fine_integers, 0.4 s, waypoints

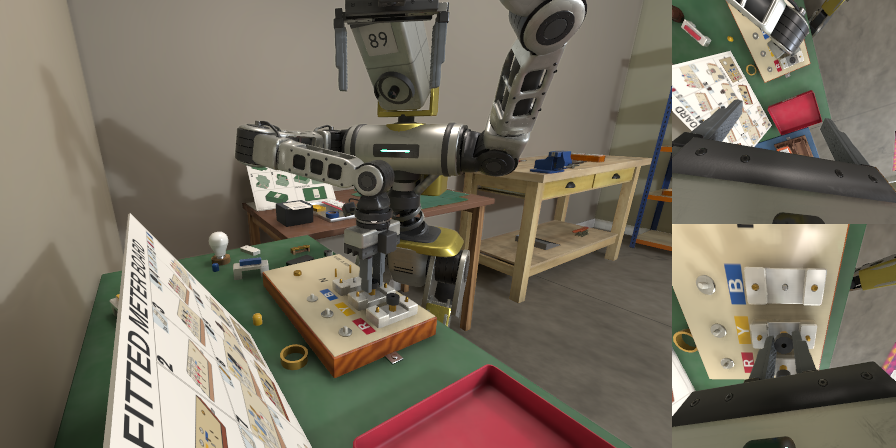R 353 50 879, -1 0 -100, -96 28 0, 23. L 449 111 1238, 0 1 -100, -42 91 1, 110. Base. Camera 895 288 1183, -82 -48 -29, -50 86 -2
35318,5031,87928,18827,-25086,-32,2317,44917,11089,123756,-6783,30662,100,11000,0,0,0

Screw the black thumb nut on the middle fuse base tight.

35290,5029,87938,8380,-30237,-56,0,44902,11077,123745,-6780,30662,101,11000,-2,-1,0
